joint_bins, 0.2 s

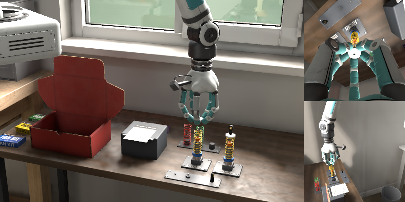R joints 10 57 96 0 27 -47, 589 -89 157, -1 0 -100, 80 60 -1, 23, tips 0 -19 147, 19 -6 146, 12 16 147, -12 16 147, -19 -6 147. Torso joints 888. Base. Camera -226 -966 661, 55 75 -36, 81 -59 1

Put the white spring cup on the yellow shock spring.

127 129 127 127 128 127 14 128 128 128 128 128 128 128 128 128 128 128 128 128 128 128 128 128 128 128
